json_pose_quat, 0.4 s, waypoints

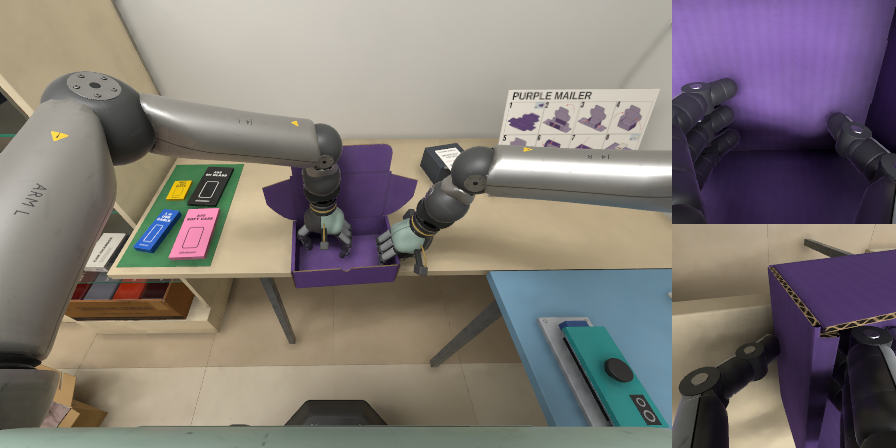R 495 -140 23, 10 27 -96, -10 96 26, 4, tips 0 -11 142, 23 11 145, 0 11 145, -23 12 144. L 535 24 18, -1 -1 -100, 3 100 -1, 73, tips 0 44 144, 23 -43 146, 0 -47 146, -23 -44 146. Base. Head 0 50. Camera 129 -3 592, 64 0 -77, 0 -100 0
{"right": {"position": [0.495, -0.140, 0.023], "rotation": [0.058, -0.043, 0.988, 0.135], "gripper": 0.004, "thumb": [0.000, -0.011, 0.142], "index": [0.023, 0.011, 0.145], "middle": [0.000, 0.011, 0.145], "ring": [-0.023, 0.012, 0.144]}, "left": {"position": [0.535, 0.024, 0.018], "rotation": [0.005, -0.017, -1.000, 0.004], "gripper": 0.073, "thumb": [0.000, 0.044, 0.144], "index": [0.023, -0.043, 0.146], "middle": [0.000, -0.047, 0.146], "ring": [-0.023, -0.044, 0.146]}, "base": [0.000, 0.000, 0.000], "head": [-0.001, 0.872]}

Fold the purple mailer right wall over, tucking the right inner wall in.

{"right": {"position": [0.496, -0.134, 0.023], "rotation": [0.066, -0.042, 0.995, 0.066], "gripper": 0.008, "thumb": [0.000, -0.013, 0.142], "index": [0.023, 0.013, 0.145], "middle": [0.000, 0.013, 0.145], "ring": [-0.023, 0.013, 0.144]}, "left": {"position": [0.532, 0.028, 0.006], "rotation": [0.014, -0.022, -1.000, -0.001], "gripper": 0.071, "thumb": [0.000, 0.043, 0.145], "index": [0.023, -0.042, 0.146], "middle": [0.000, -0.045, 0.146], "ring": [-0.023, -0.043, 0.147]}}
